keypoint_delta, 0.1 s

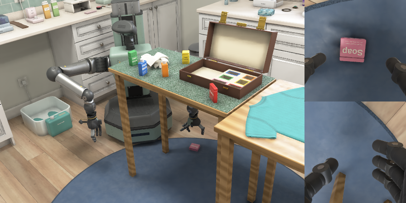R -469 1194 1708, 0 100 0, 7 0 100, 47, tips 0 -33 145, 23 31 147, 0 31 147, -23 31 147. L 214 1310 1861, 10 97 21, 90 0 -44, 83, tips 0 53 145, 23 -102 130, 0 -48 147, -23 -102 130. Base. Camera 1462, -4 49 87, 100 8 0

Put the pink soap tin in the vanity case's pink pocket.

R500501500t500500500i500500500m500500500r500500500 L480548458523488533513487540t500502499i500499499m500495499r500499499 B500500500
